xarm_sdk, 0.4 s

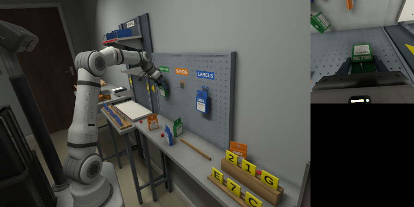R 585 356 257, 50 6 -87, -13 99 0, 67. Base. Camera 170 -624 543, 32 88 -35, 92 -38 -13
arm.set_servo_cartesian([584.5, 356.3, 256.6, -179.9, 30.1, -172.5])
arm.set_gripper_position(519)
base.move(0.0, 0.0, 0.0)

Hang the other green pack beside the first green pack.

arm.set_servo_cartesian([578.5, 355.7, 260.5, -179.9, 30.2, -172.5])
arm.set_gripper_position(587)
base.move(0.2, 0.0, 0.0)
